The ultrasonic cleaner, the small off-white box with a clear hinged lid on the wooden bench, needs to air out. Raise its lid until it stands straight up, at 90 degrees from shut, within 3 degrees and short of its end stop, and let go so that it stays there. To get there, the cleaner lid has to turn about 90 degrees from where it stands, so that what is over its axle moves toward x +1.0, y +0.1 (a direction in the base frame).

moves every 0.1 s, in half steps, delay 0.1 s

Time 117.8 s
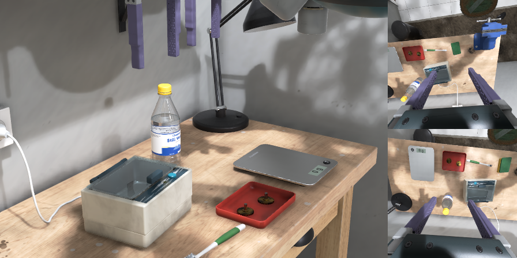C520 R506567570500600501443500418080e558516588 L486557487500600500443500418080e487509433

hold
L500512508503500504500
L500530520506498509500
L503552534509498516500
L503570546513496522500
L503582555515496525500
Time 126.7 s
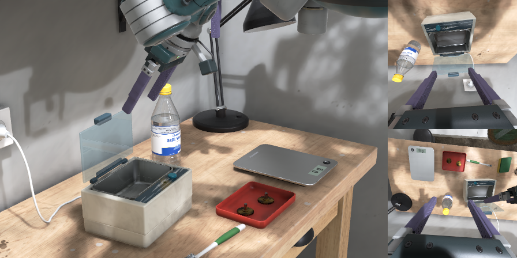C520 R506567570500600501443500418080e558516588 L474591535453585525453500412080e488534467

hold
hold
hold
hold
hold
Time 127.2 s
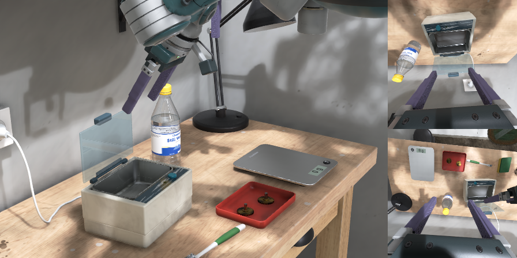C520 R506567570500600501443500418080e558516588 L474591535453585525453500412080e487534467

hold
hold
hold
hold
hold
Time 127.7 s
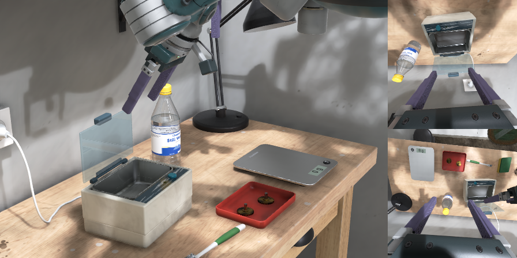C520 R506567570500600501443500418080e558516588 L474591535453585525453500412080e487534467

done
